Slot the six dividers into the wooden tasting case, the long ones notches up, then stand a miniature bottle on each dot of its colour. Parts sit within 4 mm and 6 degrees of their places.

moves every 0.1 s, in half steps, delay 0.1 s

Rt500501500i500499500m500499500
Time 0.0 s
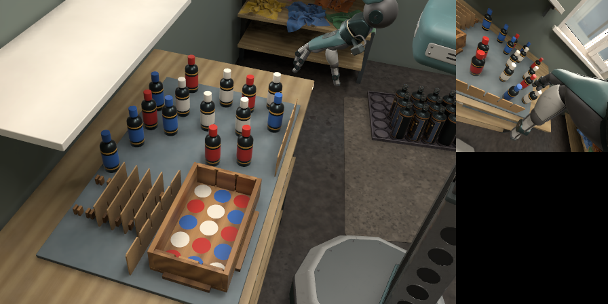C543 R566663501499600500415500553096t515488623i521606624m504606625e568527504

R496506494500498500500t500512501i500488501m500488500
R489516485499494502500t500511501i500487501
R477532472499490502500t500514501i500487501m500488500
R465548457499486504500t500513500i500488500m500488500
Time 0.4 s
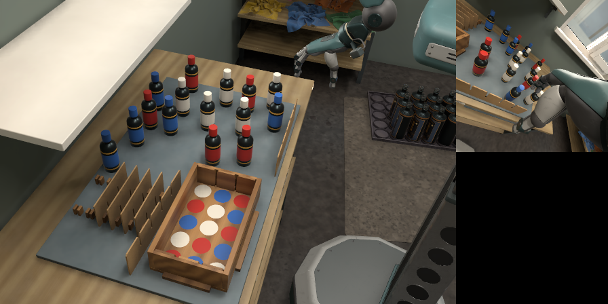C543 R564665499499600499414499551081t515498624i521594625m504596625e566529503

R457560445498482506500t500513500i500489500m500488500
R453568439498480506500t500512500i500490500m500488500
R451570438498480506500t500512500i500489500m500488500
R450568436496480505500t500510500i500488500m500488500
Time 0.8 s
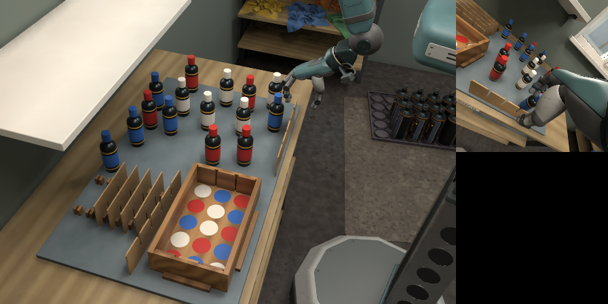C543 R555678488496600498408497539053t515513624i521581626m504582625e556542494

R459560445496484505500t500509500i500488500m500488500
R469550458496490505500t500509500i500487500m500488500
R483538476499494504500t500510500i500494500m500489500
R493524491t500509500i500494500m500494500
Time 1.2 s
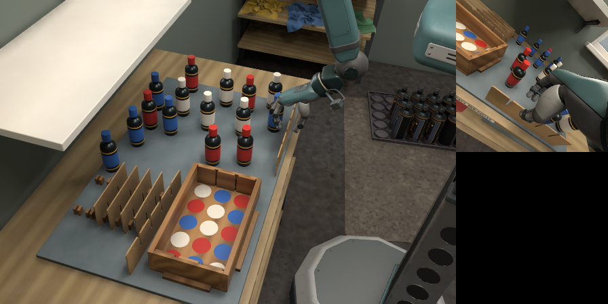C543 R547690478493600495405495530027t515524625i521566626m504567626e550555483

R499512497t500504500m500496500
Rt500500499m500499500
Rt500505498i500495498m500497499
Rt500502500i500499500m500499500
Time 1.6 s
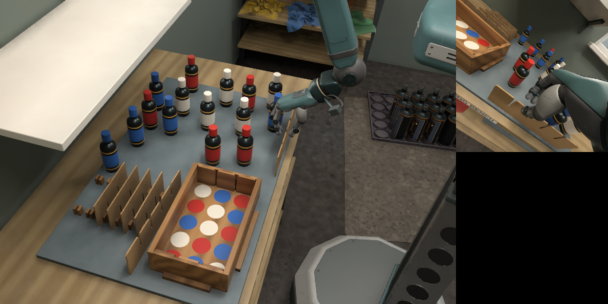C543 R546693478493600495405495529017t515530624i521562626m504562626e550559482

hold
Rm500501500
Ri500501500
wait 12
R500508500
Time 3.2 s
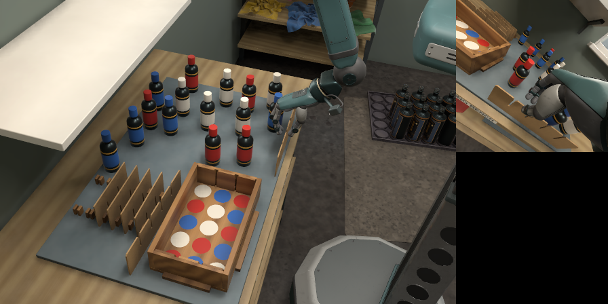C543 R546693478493600495405495529014t515532624i521562626m504561625e550559482

R500518500
R500526500
R500526500t500505500i500494500m500495500
R500524500
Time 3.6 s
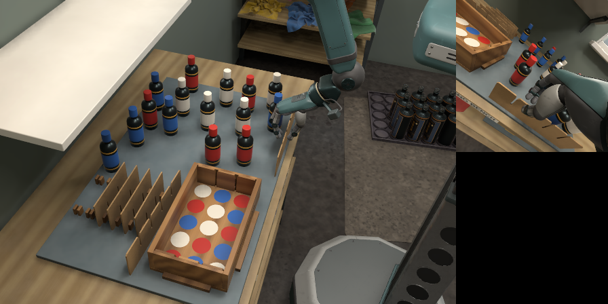C543 R546696478493600495405495529014t515532624i521562626m504561625e550562482

R500520500t500505500i500494500m500495500
R500512500t500505500i500493500m500495500
Rt500505500m500495500
Rt500505500i500495499m500495500
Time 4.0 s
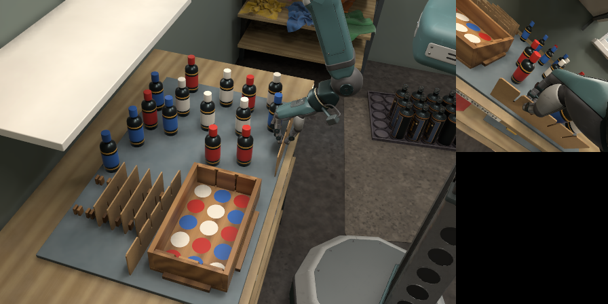C543 R546700478493600495405494529001t515538625i521554627m504555625e550566482

Rt500503498i500496498m500500499
Rt501507497i499494498m500500499
Rt501509496i499493497m500499498
hold
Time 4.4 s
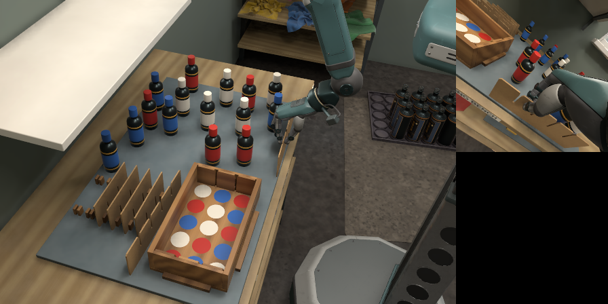C543 R546700478493600495405495529000t515539624i521553626m504554625e550566482

Rt501508498m500497499
R500498500
R500486500
R499470497
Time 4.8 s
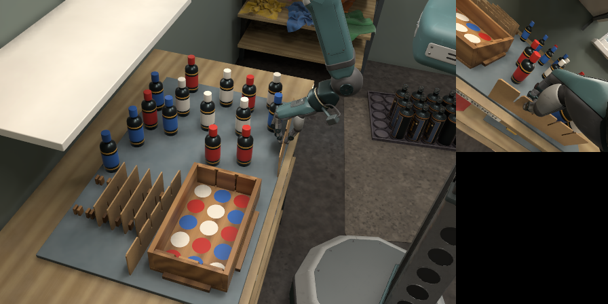C543 R546700478493600495405495529000t515539624i521552626m504554625e550566482

R495456490497500501500
R490444477492502503500
R482430459486506508500
R477422444481506510500
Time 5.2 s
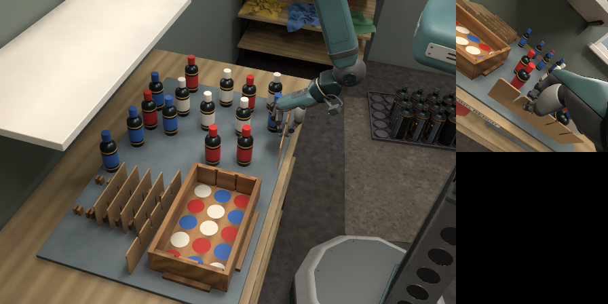C543 R545690474491599491405494531000t515539624i521552626m504554625e549558479

R473416436477508510500
R470416433474508511500
R470416433475508510500
R468418432475506510500
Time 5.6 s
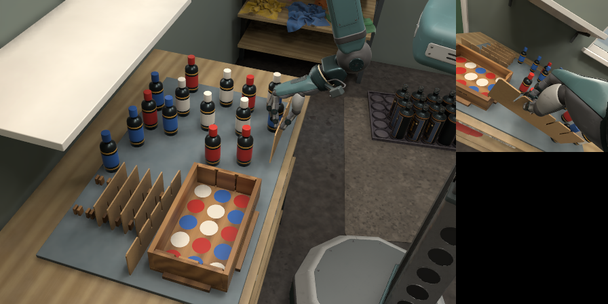C543 R539672461482595476407492537000t515539624i521552626m504554625e551542469

R459426428476504508500
R450440425478500507500
R436456422481496504500
R425472422486494503500
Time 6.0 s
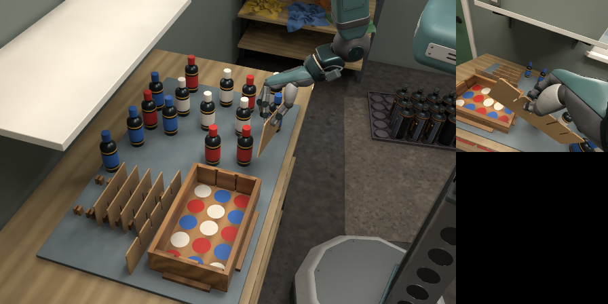C543 R529657446477589461409494540000t515539624i521552626m504554625e556528458

R417492425491492501500
R412506427496490500500
R411512431500490500500
R414514434500490500500
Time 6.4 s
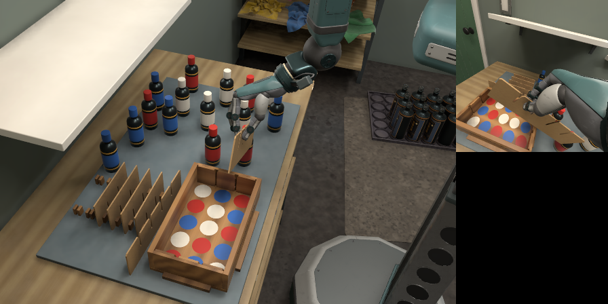C543 R511656430479587455406495535000t515539624i521552626m504554625e558525449

R427514446499492502500
R445512459499494502500t501508497i500495498
R468510477
R485508490500498500500
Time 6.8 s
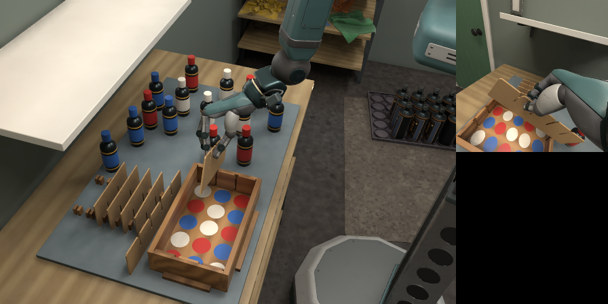C543 R497659419481587454405495530000t515539624i522552626m504554625e557531444

R496506499
hold
hold
hold
hold
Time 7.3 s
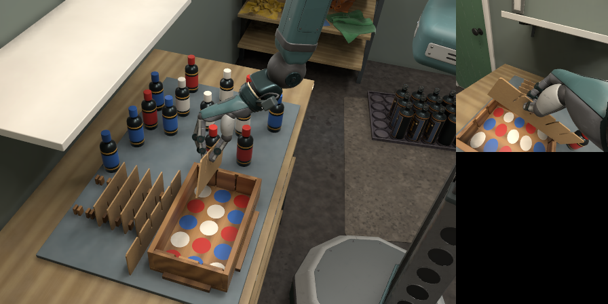C543 R496660418482587454404495529000t515539624i522552626m504554625e556532443

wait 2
R506510500502498501500
R512520496504496500500
R513528490503496499500
R506532483497500501500
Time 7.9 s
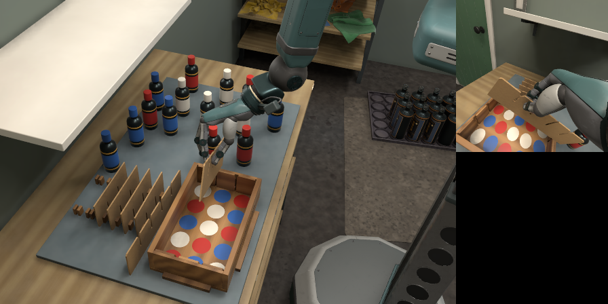C543 R498663418483587455404495527000t515539624i522552626m504554625e556534443

R500536478491502501500
R491538473489506502500
R487540473486506503500
R486542475485508505500
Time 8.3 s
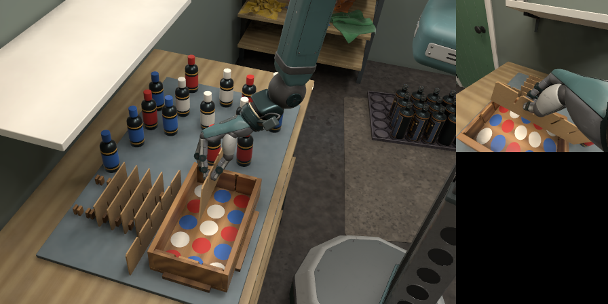C543 R497670413481584450405496530000t515539624i522552626m504554625e554542440

R486544480485508505500
R486546482486508503500
R487546484486508503500
R486546486485508505500
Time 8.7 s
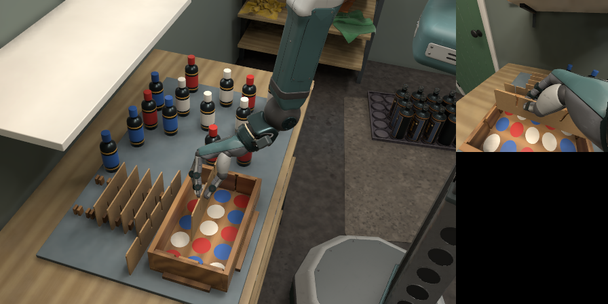C543 R494680408476578442406497535000t515539624i522552626m504554625e553554437

R488544491487508506500
R491534495488506504500
R494508498
R497480501i499494498m501497498
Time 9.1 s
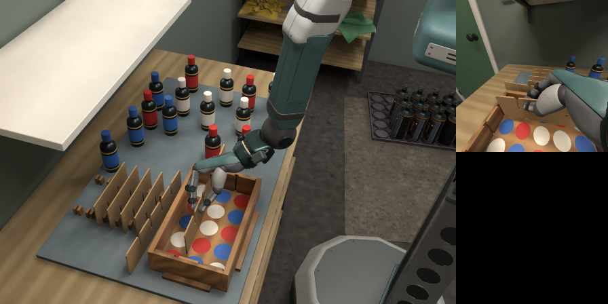C543 R491687406471572437408497539000t515539624i522552626m504554625e552566436

R499456502
R498448499
R487464489
R477488481500498500500
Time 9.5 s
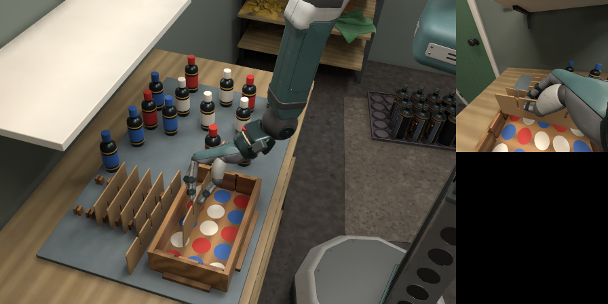C543 R491679406471572437408497540000t515539624i522552626m505554625e552560436

R479500481
R487502489
hold
R501500498500500500500
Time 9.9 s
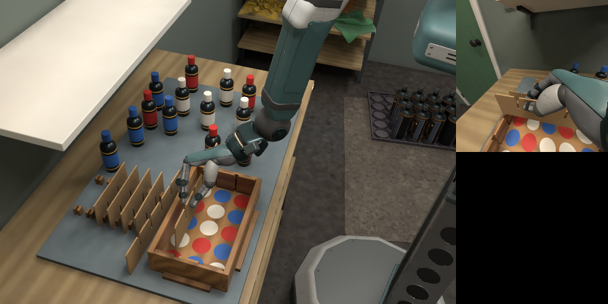C543 R487679403471572436408497539000t515539624i522552626m505554625e553559436

hold
R500500500
hold
Rt502508497
hold
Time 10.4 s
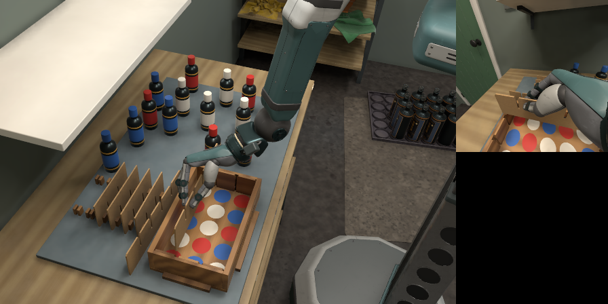C543 R487679403471572436408498539000t515539624i522552626m505554625e553560435

R500500500
hold
hold
R500504500
R499510497
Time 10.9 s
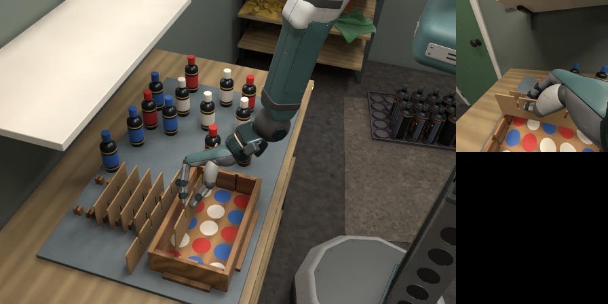C543 R487679403471572436408498539000t515539624i522552626m505554625e553560435

R499510497501500498500
R499508497
R498508499
R500510500
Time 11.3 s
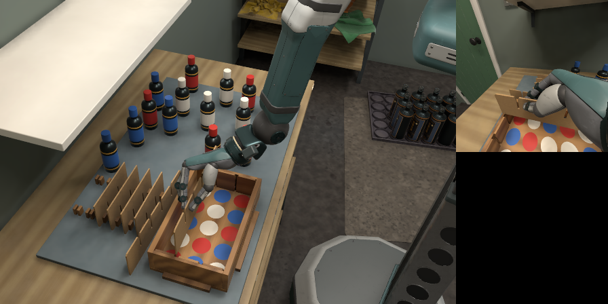C543 R487681402472572436408498538000t515539624i522552626m505554625e553561435

R501514503
R501518503
R502514505
R502504505
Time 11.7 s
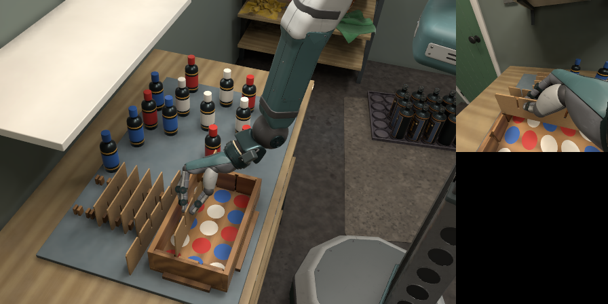C543 R487684402472572436408498539000t515539624i522552626m505554625e553564435

R502500505
hold
R499506502
R498510499
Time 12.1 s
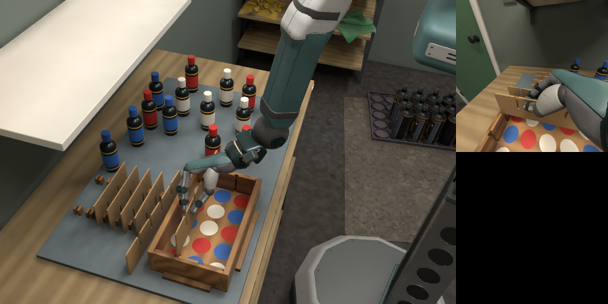C543 R487684403472572437408498539000t515539624i522552626m505554625e553565436

R499514497
R500512496
R500508496
hold
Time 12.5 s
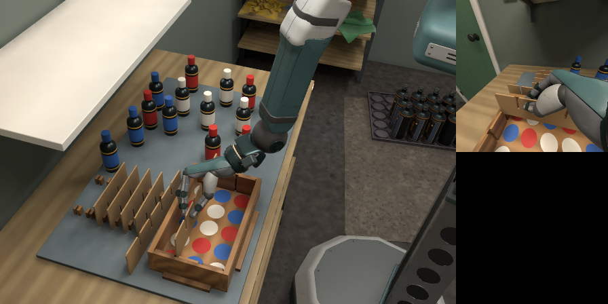C543 R487687402472572436408498539000t515539624i522552626m505554625e553568435

hold
hold
R500504500t503508498
R499512497498500499500
R499522497
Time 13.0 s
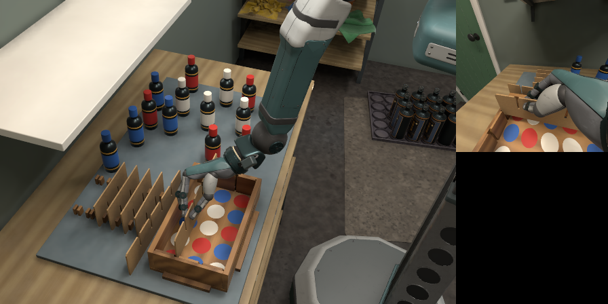C543 R487688402472572436408498539000t516539624i522552626m505554625e553568435

R501530498
R500534500
R500538500
R499532502
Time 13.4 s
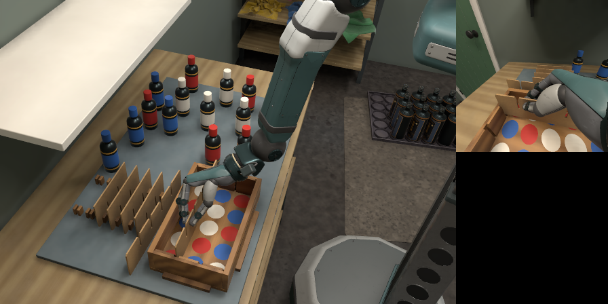C543 R487694402472572436408499539000t516539624i522552626m505554624e553574435

R499522502502500501500
R501514503
R501508503
hold
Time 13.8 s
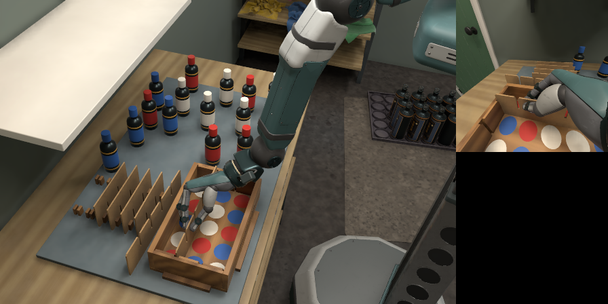C543 R487698402472572436408498538000t516539624i522552626m505554625e554579436

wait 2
Rt501504498i499497499m500499499
R500500500t499500500i500499500m500499500
Rt500498500i500502500m500502500
R499498502t500496500i500504500m500504500
Rt500494500i500513501m500508500
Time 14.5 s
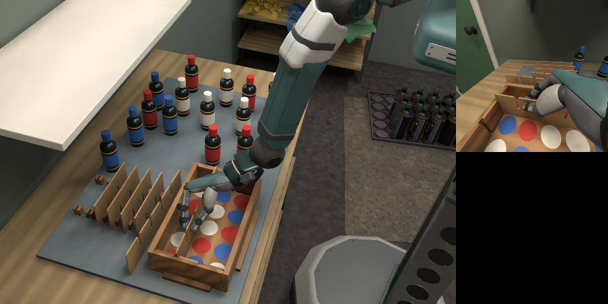C543 R487698402472572436408498538002t516537624i522553626m505555625e554580436

Ri500509500m500506501
Rt499497500i500505499
Rm499501500
Ri500499500
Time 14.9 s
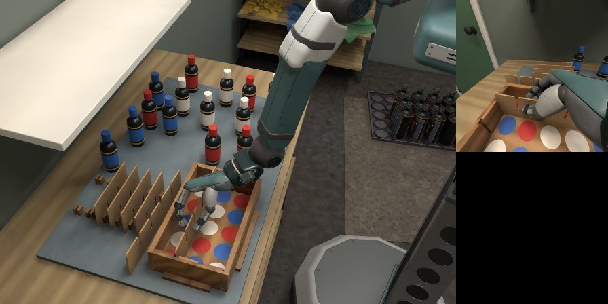C543 R487698402472572436408498539015t516532624i522562625m505561625e554579436

hold
hold
R500482500i500499499
R499466504t500505499i499496499m500499500
R479458526510500495500t500500501i500499500m500501500
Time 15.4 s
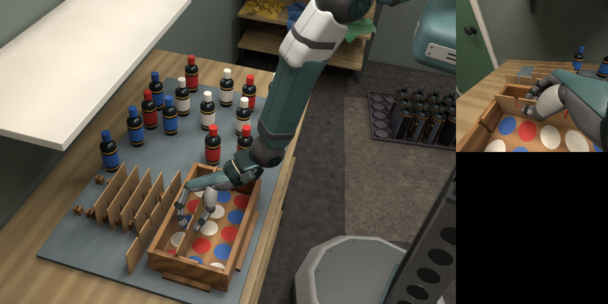C543 R487697402472572436408498539014t515532624i521561626m504561625e554578436

R460462553521498489500t500504499i500497499m500499500
R443470576528498483500t501507498i500495499m500498500
R439480586531496482500t500500499i500501500m500499500
R447490576525496484500t500497501
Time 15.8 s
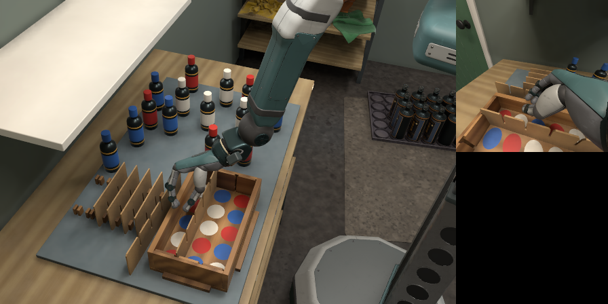C543 R480690412478581446408500538008t515536624i521557624m504561625e551568441

R459498557518496486500
R477508532t500498501
R492512514505498498500
R500510506
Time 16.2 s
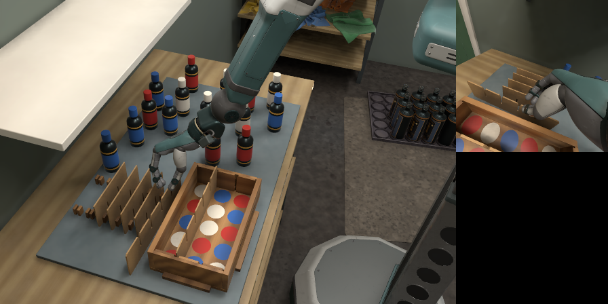C543 R471690424487589457407504536012t515533624i521560625m504560625e549567448

hold
hold
hold
hold
R501508498
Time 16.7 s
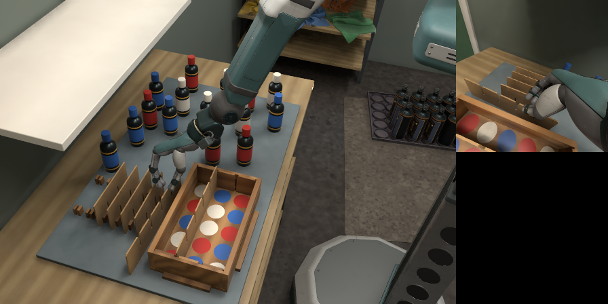C543 R471691425488590458406504535012t515533624i521560625m504560625e549568448

R501518498
R503524499
R502526501
R500524500
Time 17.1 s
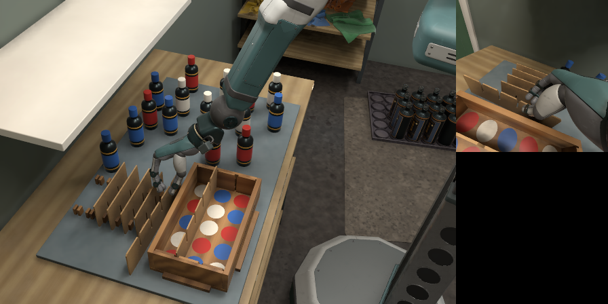C543 R471694425488590458406504535012t515533624i521560625m504560625e550571448

R500520500
R500512500
hold
hold
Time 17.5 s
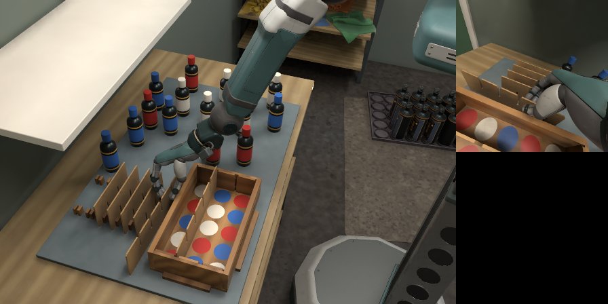C543 R472698425488590458406504535012t515533624i521560625m504560625e550576448

Rt500505500i500496500m500496500
hold
Rt500505500i500496500m500496500
Rt500505500i500495500m500496500
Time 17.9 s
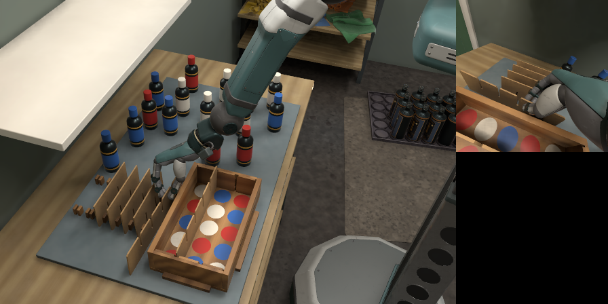C543 R471698425488590458406504535005t515537624i521557625m504557625e550576448

Rt500505500m500496500
Rt500503500i500495500m500495500
Rt500503498i500499499m500500499
Rt501508497i499497498m500499499
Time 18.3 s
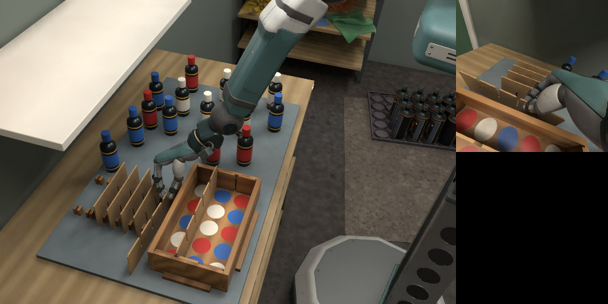C543 R471698425487590458406504535000t515539625i521553626m504554626e550576448

Rt501510496i499497498
Ri499495498m501498499
Rt500507498
hold
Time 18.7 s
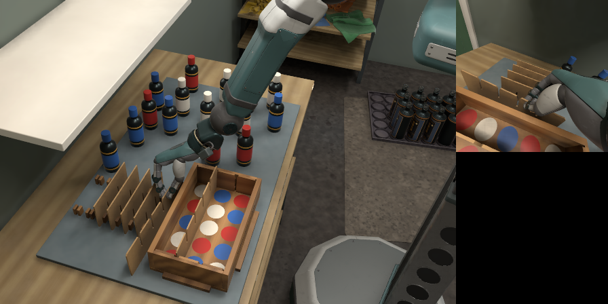C543 R471698425488590458406504535000t515541624i521555625m504555625e550576448

Rm500497499
hold
hold
R500486500
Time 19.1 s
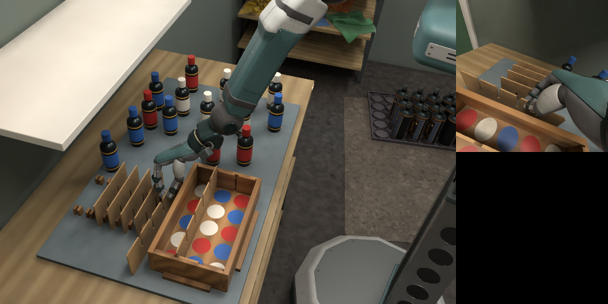C543 R471698425488590458406504535000t515540624i521554625m504555625e550576448

R500472500
R500460500
R502454501
R504436501
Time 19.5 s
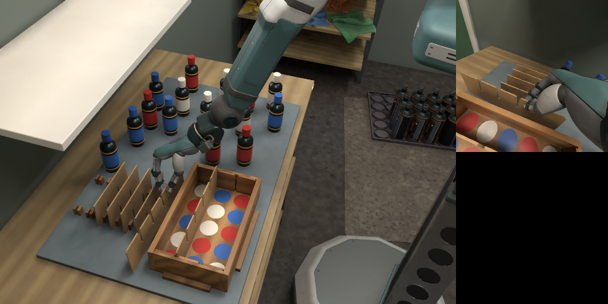C543 R472692425487590458406503535000t515540624i521554625m504554625e550571448

R511422500
R533418498499500504500
R559428497498500506500
R585456496498498506500
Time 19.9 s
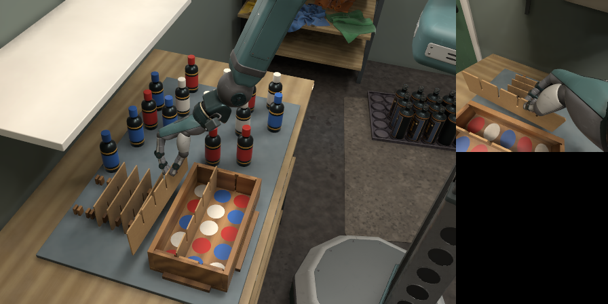C543 R476677425486589457406502535000t515540624i521554625m504554625e550554448

R598484495498496506500
R605502495497496507500
R601506494495496507500
R584506494496498505500
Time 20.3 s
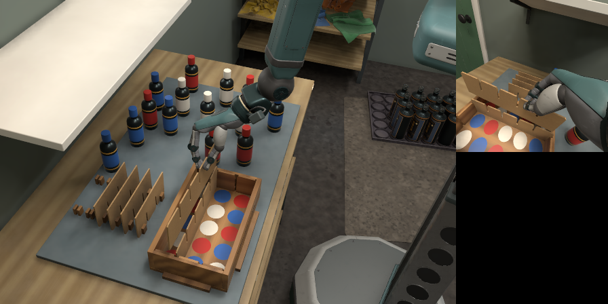C543 R496673424482588455406498533000t515540624i521554625m504554625e552544446

R562506496497498503500
R536508497499498502500
R516510498
hold
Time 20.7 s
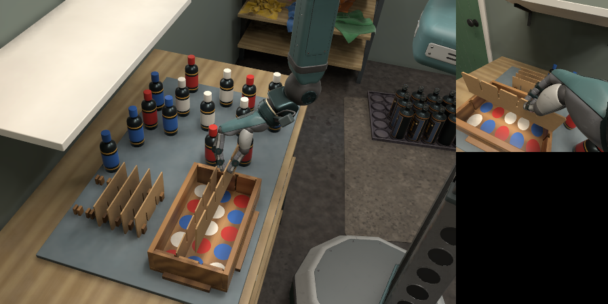C543 R507674424480586454405496532000t515540624i521554625m504554625e553544444

hold
R501500498
hold
hold
